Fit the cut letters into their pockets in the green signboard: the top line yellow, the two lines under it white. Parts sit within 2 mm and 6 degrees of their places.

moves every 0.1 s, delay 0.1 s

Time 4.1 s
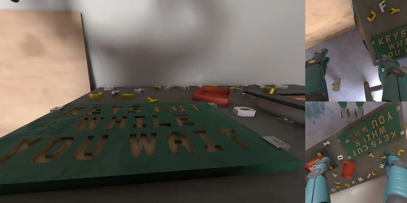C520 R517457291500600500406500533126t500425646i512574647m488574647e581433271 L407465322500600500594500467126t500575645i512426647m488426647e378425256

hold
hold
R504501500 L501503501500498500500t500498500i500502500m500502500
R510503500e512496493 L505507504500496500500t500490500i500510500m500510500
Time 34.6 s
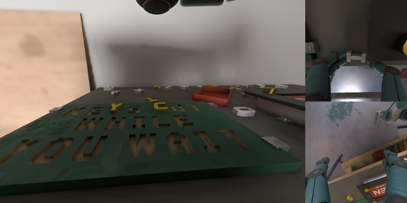C520 R633496228500600500406500533126t500425646i512574647m488574647e616442155 L573529275500600500600500502044t500531646i512470647m488470647e502469297

Lt500489497i500508498m500508498
Lt500486496i500511497m500511497
hold
Lt500486496i500511497
Li500511498
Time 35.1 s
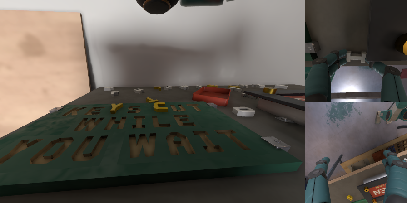C520 R633496228500600500406500533126t500425646i512574647m488574647e616442155 L573529275500600500600500502042t500530645i512471646m488471646e502469297

hold
hold
L500496500
L500493499
L499490498
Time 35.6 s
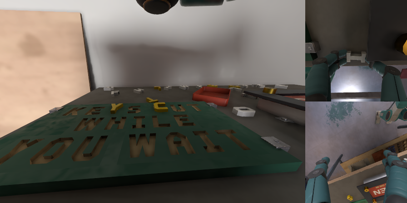C520 R633496228500600500406500533126t500425646i512574647m488574647e616442155 L573529275500600500600500502042t500530645i512471647m488471646e502469297

L498490497
L497492497
L497493497
L498486498
